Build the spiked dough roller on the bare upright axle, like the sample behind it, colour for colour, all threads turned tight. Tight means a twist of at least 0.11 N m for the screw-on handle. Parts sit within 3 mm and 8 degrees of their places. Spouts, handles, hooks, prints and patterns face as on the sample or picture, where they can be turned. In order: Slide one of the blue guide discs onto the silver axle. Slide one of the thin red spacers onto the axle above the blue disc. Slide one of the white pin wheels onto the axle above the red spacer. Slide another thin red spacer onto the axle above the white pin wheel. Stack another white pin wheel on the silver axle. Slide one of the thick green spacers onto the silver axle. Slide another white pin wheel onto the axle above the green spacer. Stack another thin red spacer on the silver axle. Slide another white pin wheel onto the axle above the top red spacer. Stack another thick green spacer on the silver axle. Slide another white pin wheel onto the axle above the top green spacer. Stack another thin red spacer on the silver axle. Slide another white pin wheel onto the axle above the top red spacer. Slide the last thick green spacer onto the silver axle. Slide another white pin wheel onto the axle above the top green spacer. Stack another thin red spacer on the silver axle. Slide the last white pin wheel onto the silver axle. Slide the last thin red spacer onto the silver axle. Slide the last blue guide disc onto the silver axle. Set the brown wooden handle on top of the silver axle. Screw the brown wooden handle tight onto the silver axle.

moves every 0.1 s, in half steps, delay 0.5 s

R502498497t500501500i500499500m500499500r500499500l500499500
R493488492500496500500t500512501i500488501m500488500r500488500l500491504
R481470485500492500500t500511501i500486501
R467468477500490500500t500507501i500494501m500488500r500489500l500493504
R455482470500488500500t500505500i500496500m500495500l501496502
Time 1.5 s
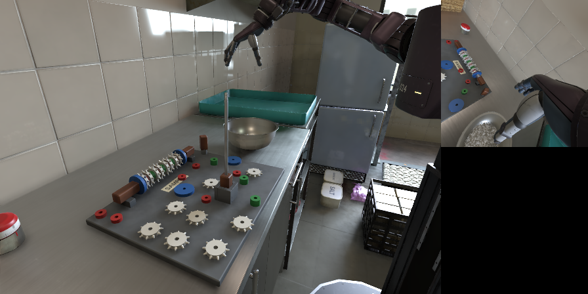C523 R520516446500600500401500515080t513490603i518589604m503590605r489590602l476588586e594473488

R461508472t500506500m500499500
R476530482t501520500i500490500m500498500r500499500
R500536497500504503500t500507500i500498500m500497500
R524532511t500497500i500501500m500499500
R540508521500506500500
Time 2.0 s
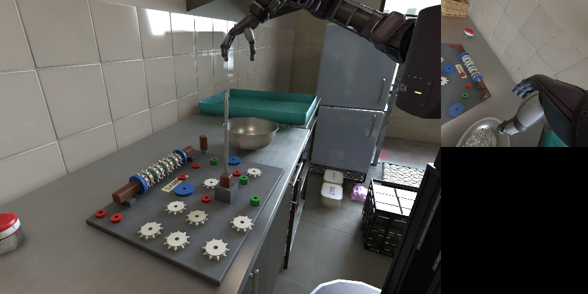C523 R515511443500600500400500509065t513500605i518578606m503577605r490577602l476579590e591472486

R547480524500508500500
R537464518500510500500
R524464508
R512474501501504498500
hold
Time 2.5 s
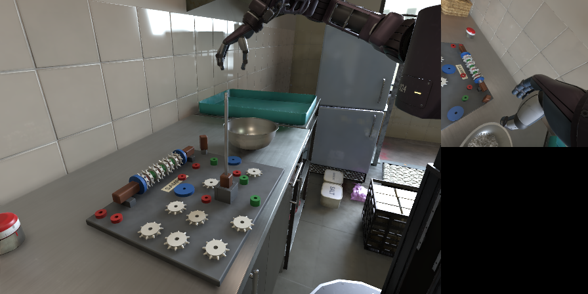C523 R513518442500600500400500509053t513508605i518573606m503574605r490576602l477577591e587474484

hold
hold
hold
hold
hold
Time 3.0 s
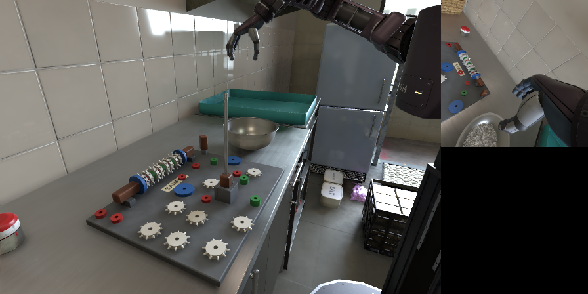C523 R520511446500600500401500515058t513504605i518574606m503575605r490576602l477577591e594472488

R502498494
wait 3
B500502499
B501507496
B502515492
B503522488
B504530484
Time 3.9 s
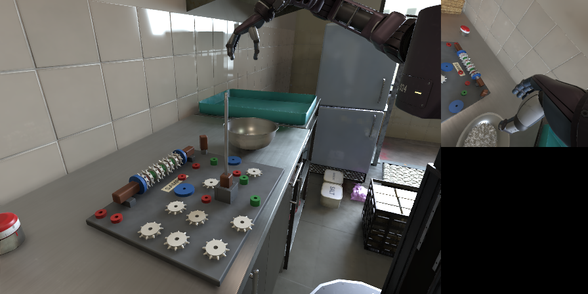C523 R520511446500600500401500515058t513504605i518574606m503575605r490576602l477577591e594472487

B505537479
B506544476
B506549473
B508555470
B509559467
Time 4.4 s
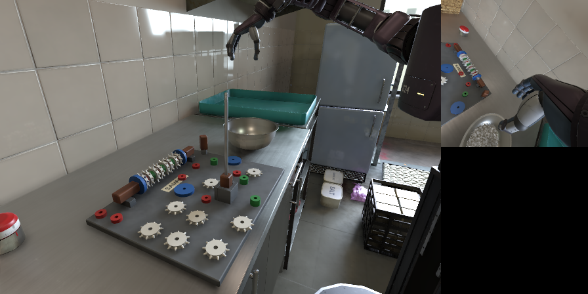C523 R520511443500600500402500518058t513504605i518574606m503575605r490576602l477577591e594472483

B510564465
B510568462
B510570461
B511573460
B511575459
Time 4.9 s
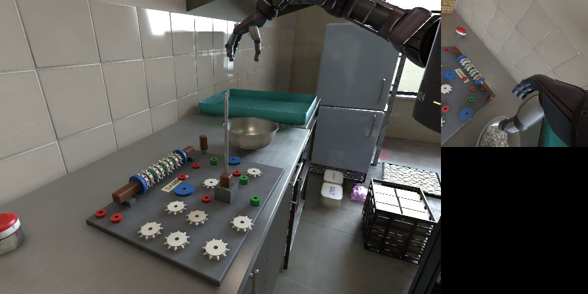C523 R519511430500600500404500527058t513504605i518574606m503575605r490576602l477577591e596472465

B511574459
B511575458
B511574459
B511571460
B511570461
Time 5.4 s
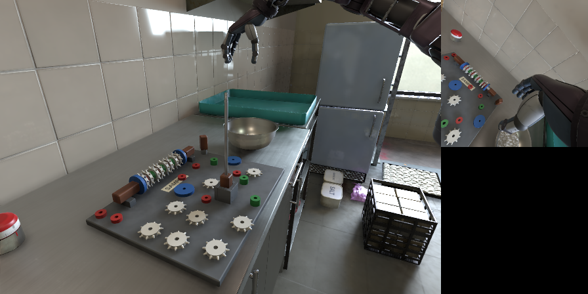C523 R514511412500600500408500540058t513504605i518574606m503575605r490576602l477577591e596472436

B510567463
B509562466
B508558468
B508553470
B507547474
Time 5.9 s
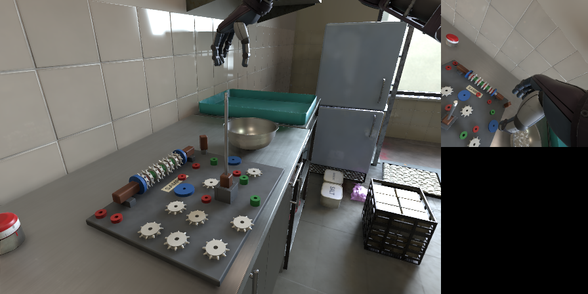C523 R507511394500600500415500553058t513504605i518574606m503575605r490576602l477577591e592472406

B506541478
B504534481
B503527485
B502520489
B502513493
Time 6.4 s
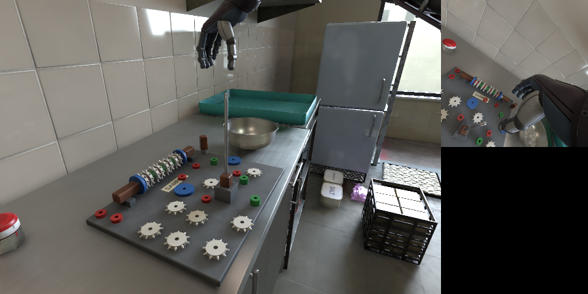C523 R500511380500600500422500563058t513504605i518574606m503575605r490576602l477577591e585472381

hold
hold
hold
hold
hold
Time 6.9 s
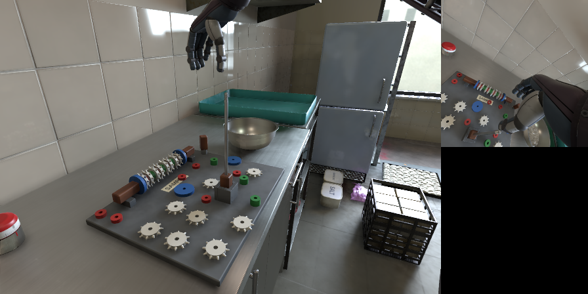C523 R495511374500600500426500567058t513504605i518574606m503575605r490576602l477577591e580472369

hold
hold
hold
hold
Rt500499500i500501500m500499500
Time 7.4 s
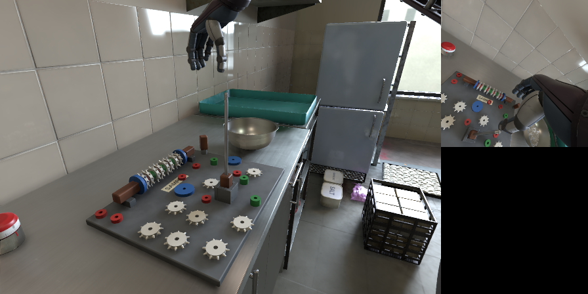C523 R495511374500600500426500567058t513504605i518574606m503575605r490576602l477577591e580472368

Rt500496500i499505500m500489497r500494499l500498501
Rt500491500i497510500m501471484r500478492l502483502
Rt500488499i496512499m501466468r501462474l505462492
Rt500489498i496509498m501474465r502466461l506457471
Rr502481463l503474460
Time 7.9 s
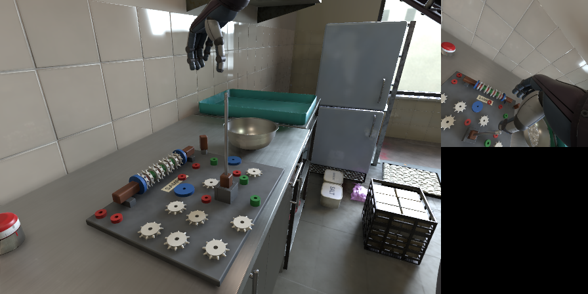C523 R495511374500600500426500567058t513504605i518574606m503575605r490576602l477577591e580472368

Rr501495478l500493469
Rm501499495l499502485
Rm500500496r500499497l500501496
Rl501500497
R499500494499500502500r500500499l501500499
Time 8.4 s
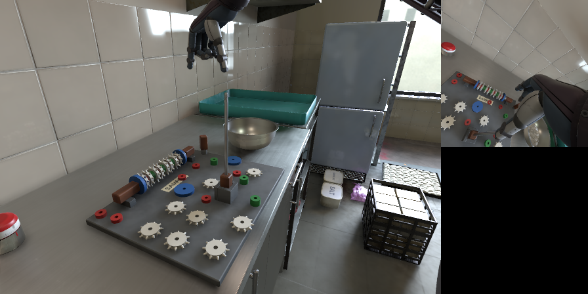C523 R495511374500600500426500567058t512491604i514587604m504538572r491536571l482534575e580472368

R497502488493502502500m500500499l500500499
R493502479485502506500
R489504469475504509500e504502501
R486504459465506513500e506500499
R484500449457510517500e507502501
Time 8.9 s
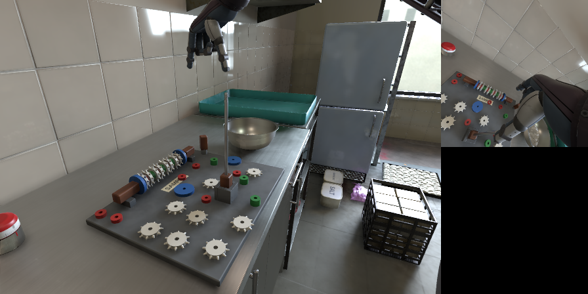C523 R495511374500600500426500567060t512489603i513589604m505536563r492533556l482533551e580472368

R481494443448512518500e510508503
R479488436438516521500e509506502
R476478433430520522500e510510503
R473466434422526523500e510510503
R471452437412530523500e510512503
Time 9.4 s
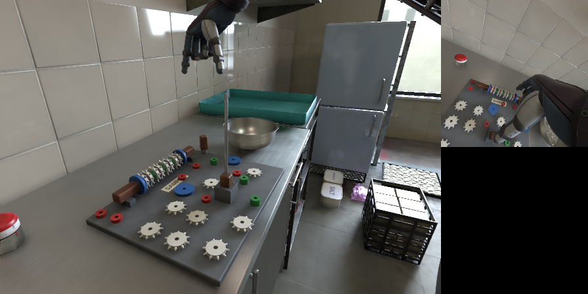C523 R492512366492597479428509569060t512489603i513589604m505536562r492534555l482533550e580472368

R469436446403534521500e512512504
R470424464395538518500e512512504
R469414484388544514500e515514504
R469410507380548511500e515516504
R473412535374550509500e518516503
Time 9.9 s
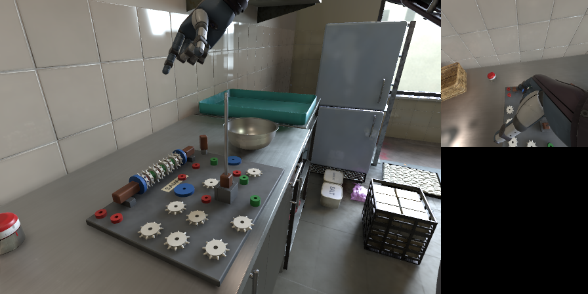C523 R485506349467565432437538567060t513489603i513589604m505536562r492534556l482533550e582474368

R478420564370554508500e516514502
R485434592365556504500e519514502
R495454615365556504500e519514502
R504476635362560505500
R519502649361562503500
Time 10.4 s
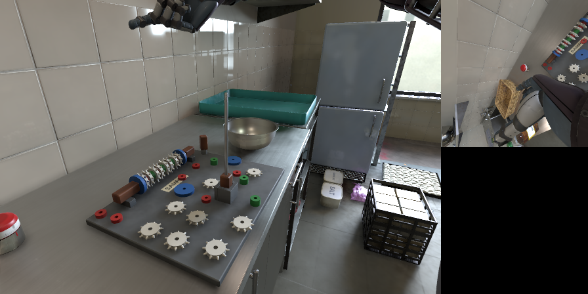C523 R476482345433482428448581528060t513489603i513589604m505536562r492534556l482533550e585477369

R534526648364562503500
R551550643365564504500e518510499
R564570626368566504500e517516501
R573586602372564505500e518514499
R576592574378562504500
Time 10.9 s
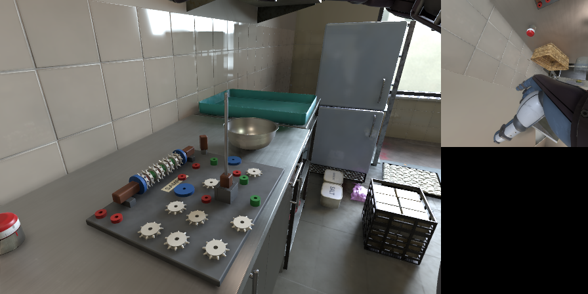C523 R474469377421444525439567457060t513489603i513589604m505536562r492534556l482533550e589480370

R579594548381560504500
R575586520388556501500
R570574501393550501500
R564560486399546503500
R554544479408540505500
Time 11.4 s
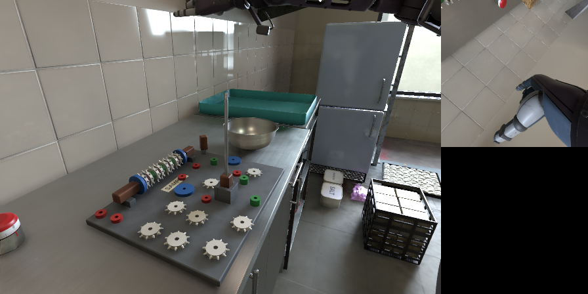C523 R491488412460520589409503459060t513489603i513589604m505536562r492534556l482533550e593483369

R547526476417534506500
R538510474427528506500
R532498475433522509500
R526490477440518509500
R520484480450514509500
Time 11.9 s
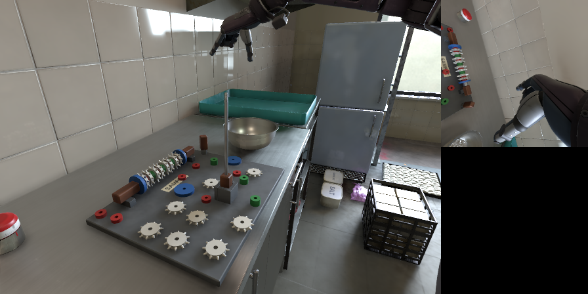C523 R511510414492590542402485513060t513489603i513589604m505536562r492534556l482533550e597485369

R518482483457512510500
R514482488465508509500
R510484490474506508500
R506486492482504507500
R504490495489502504500
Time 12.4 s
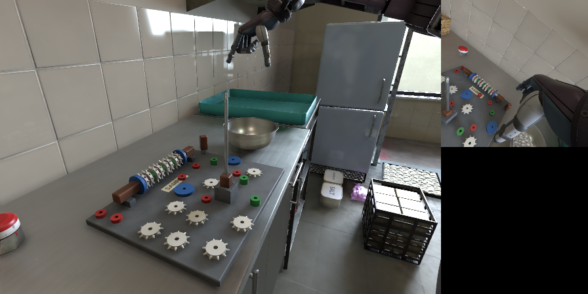C523 R519511406488598484409495541060t513489603i513589604m505536562r492534556l482533550e599487369

hold
hold
hold
R499516494t500510502i500494502
R497532490500502500500i500488501
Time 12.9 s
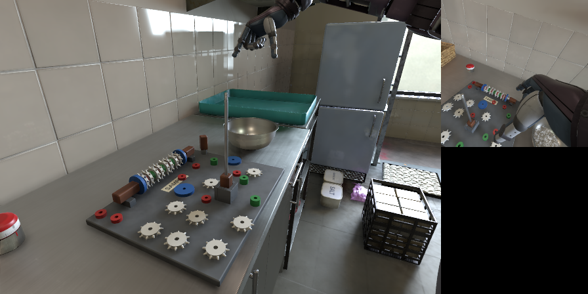C523 R522507403479590461412500547060t513489603i513589604m505536562r492534556l482533550e600488369

R497548488500506500500t500509501i500488501e522512494
R495556486t500505500i500496500
R496552489t500503500i500497500
R496544489500498500500t500501500i500499500
R494546488500496500500t500509501i500488500m500500499r500500499l501500499
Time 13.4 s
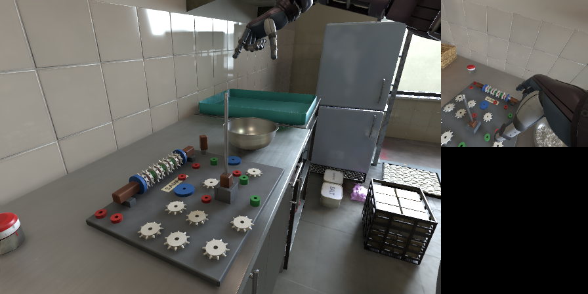C523 R522509403479589460412500547055t513494604i513586605m505536562r492534556l482533550e600489369

R493550487t500503500i500499500m501500500r500501500
R494546488503498500500t501513500i501489500m500500499r500500499
R495534491t500498499i500505499m500500501r500500501
R498518493i500504500
hold
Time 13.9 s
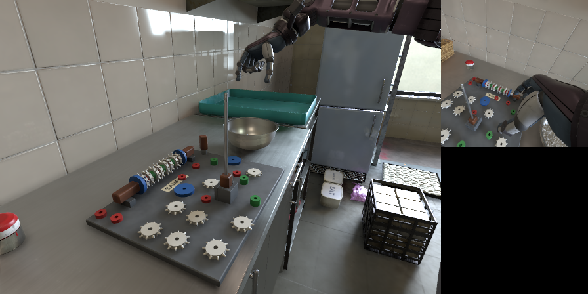C523 R521522401478589460412500548042t513501605i513575606m505536562r492534555l482533550e604492368

R500500497
Rt500499500
R498496499t500501501i500501500
R495488506500502500500i500500499
R491480515500506500500t500501500i500499500
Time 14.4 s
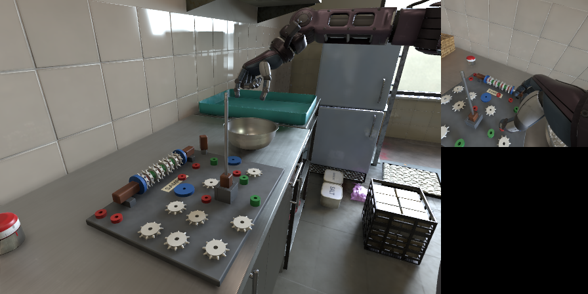C523 R520531399479589461412500547037t513505604i513574606m505536563r492534556l483533550e605495368

R481484534500514500500i500499500
R475498549500522500500
R474524553500526500500
R479550547500528500500
R486576535500528500500e486514505
R492594527500530500500e493520502
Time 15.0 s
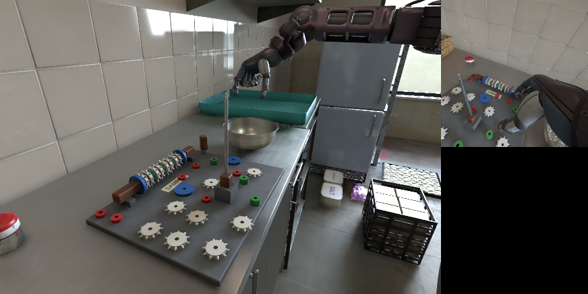C523 R519529401478589461413500549038t513505605i513575605m505536563r492534556l483533550e604495369

R498600519502530501500e496520502
R502600514502530501500
R503602512500530500500
R504600511500528500500
R501588508501522498500
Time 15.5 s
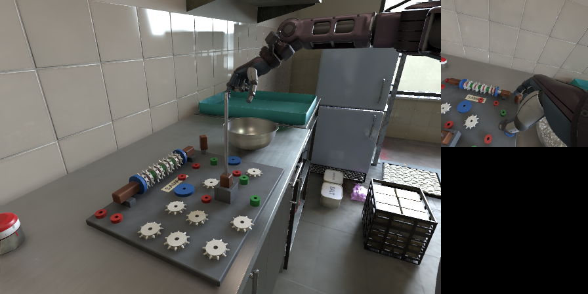C523 R514538413470589466425501567038t513505604i513574606m505536563r492534556l483533550e596496371

R501574506501518498500
R498554503502512501500
R499536502
R498516499
R498504499
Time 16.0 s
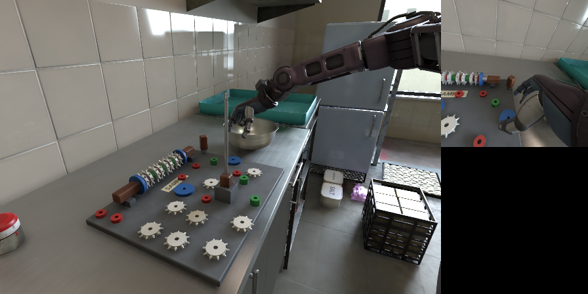C523 R514564418462589475445501584038t513505604i513574606m505536563r492534556l483533550e593502372

hold
hold
hold
hold
R501498496
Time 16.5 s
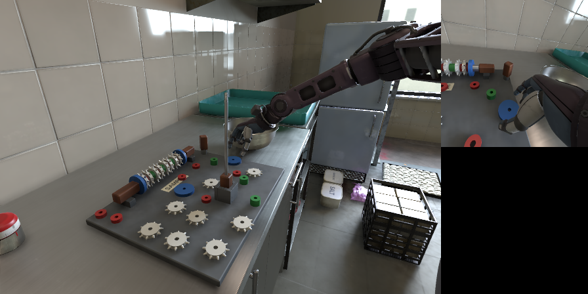C523 R513578420459589479453500588038t513505604i513574606m505536563r492534556l483533550e589506373

R501496496
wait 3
R500502497
R498506499
R498508499
R497510500
R497510500
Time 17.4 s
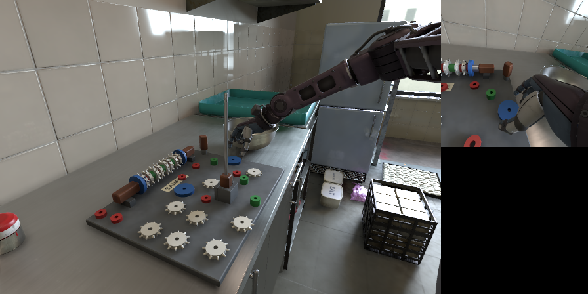C523 R513577420459589479453500588038t513505604i513574606m505536563r492534556l483533550e589506373

R496510499
R496508499
R497508500
R499508502
R497508500
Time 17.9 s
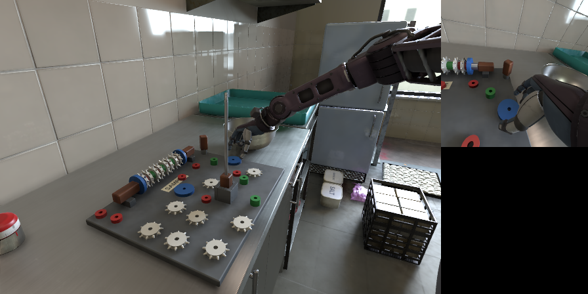C523 R513580421460589479453500588038t513505604i513574606m505536563r492534556l483533550e588508373

R496510502
R497510500
R498510499
R500508497
R501510496501500498500
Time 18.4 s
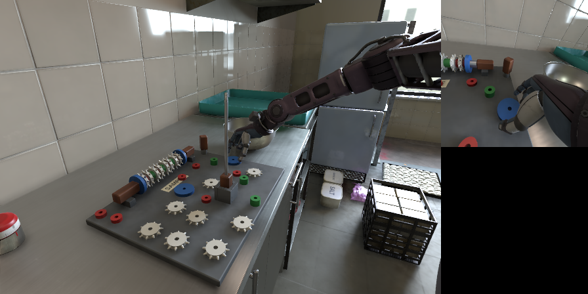C523 R512582422459589479453500588038t513505604i513574606m505536563r492534556l483533550e586511373

R501510496
R500510497
R500498497
Rt499500500
hold
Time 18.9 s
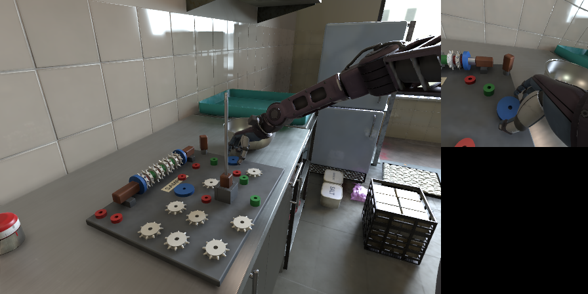C523 R512585422460589479453500588038t513505604i513574606m505536563r492534556l483533550e585514373

hold
hold
hold
Rt500501500
Rt500505500i500496500
